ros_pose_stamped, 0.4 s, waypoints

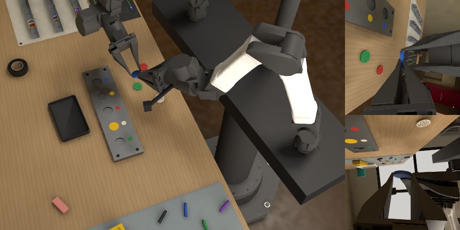R 387 -138 115, -3 87 -49, -98 7 19, 29. L 381 -111 114, 27 -90 -35, 16 -32 93, 4. Camera 771 685 1231, -30 -47 -83, -86 50 3
right_pose: {position: {x: 0.3866, y: -0.1381, z: 0.1154}, orientation: {x: -0.551, y: 0.665, z: 0.400, w: 0.307}}
right_gripper: {position: 0.0290}
left_pose: {position: {x: 0.3813, y: -0.1105, z: 0.1142}, orientation: {x: 0.809, y: 0.145, z: 0.067, w: 0.565}}
left_gripper: {position: 0.0041}

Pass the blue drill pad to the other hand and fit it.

right_gripper: {position: 0.0274}
left_pose: {position: {x: 0.3813, y: -0.1105, z: 0.1141}, orientation: {x: 0.810, y: 0.145, z: 0.067, w: 0.565}}
left_gripper: {position: 0.0030}
